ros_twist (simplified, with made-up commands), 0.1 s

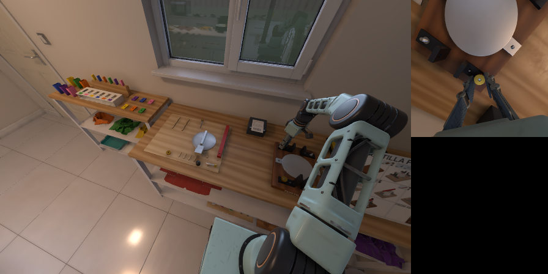R 651 -121 66, 0 1 -100, -77 64 0, 27. Base. Camera -7 161 731, 62 22 -75, 33 -94 0

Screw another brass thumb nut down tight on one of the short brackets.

twist: {linear: {x: 0.000, y: 0.000, z: 0.000}, angular: {x: 0.01, y: 0.00, z: -2.04}}
gripper: {position: 0.018}
cmd_vel: {linear: {x: 0.000, y: 0.000}, angular: {z: 0.00}}
